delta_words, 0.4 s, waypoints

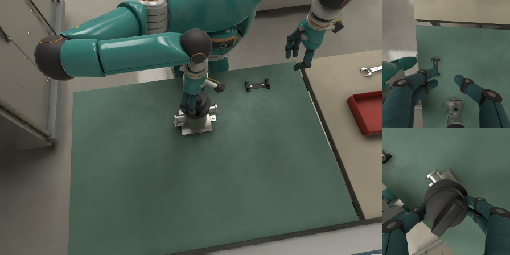R 8 669 378, 1 100 0, -43 0 -90, 63, tips 0 -40 145, 12 40 146, -12 40 146. L 309 619 484, -1 100 0, 15 0 -99, 30, tips 0 24 145, 12 -23 146, -12 -23 147. Base. Camera 833, -1 92 39, 100 1 0

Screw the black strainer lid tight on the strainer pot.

R left 1 cw 51 close 15t500528493i500477496m500477496 L down 1 open 1t500500500i500500500m500500500 B500500500
